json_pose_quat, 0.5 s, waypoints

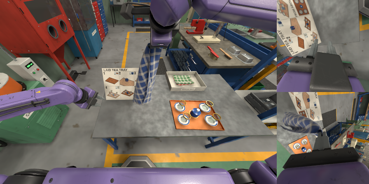R 490 -57 1395, 71 0 -71, 71 0 71, 3. L 432 228 1092, 40 -25 -88, -75 46 -47, 33. Base. Head 0 50. Camera 127 1 1543, 64 0 -77, 0 -100 0
{"right": {"position": [0.490, -0.057, 1.395], "rotation": [0.271, 0.654, 0.652, 0.270], "gripper": 0.003}, "left": {"position": [0.432, 0.228, 1.092], "rotation": [0.118, -0.476, 0.845, -0.212], "gripper": 0.033}, "base": [0.000, 0.000, 0.000], "head": [0.003, 0.872]}

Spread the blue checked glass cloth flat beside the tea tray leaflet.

{"right": {"position": [0.490, -0.060, 1.395], "rotation": [0.271, 0.654, 0.652, 0.271], "gripper": 0.005}, "left": {"position": [0.433, 0.226, 1.092], "rotation": [0.118, -0.476, 0.846, -0.211]}, "base": [0.000, 0.000, 0.016]}
